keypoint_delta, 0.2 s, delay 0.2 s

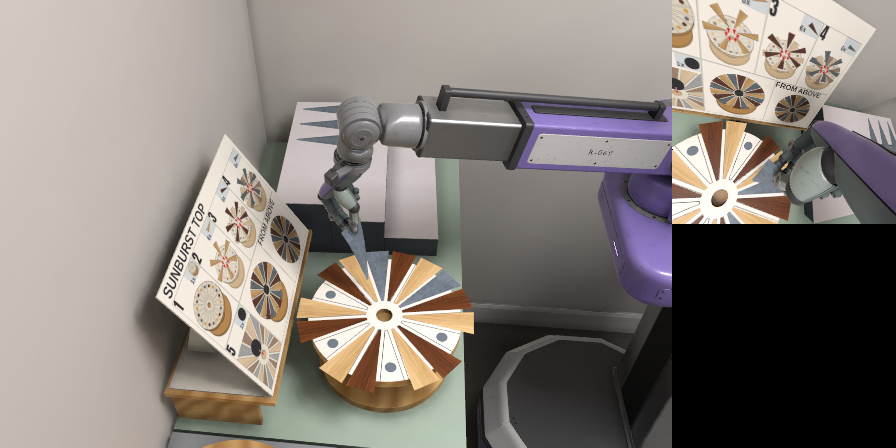R -6 821 842, 34 90 -28, -70 44 56, 0, tips 15 42 121, 24 53 120, 5 53 122, -8 28 65, -16 31 56. Base. Camera 1109, -3 69 72, 100 4 0

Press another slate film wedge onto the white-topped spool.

R490531441509502522505501516t502513494i498493497m500493497r500500499l501500501 B500500500
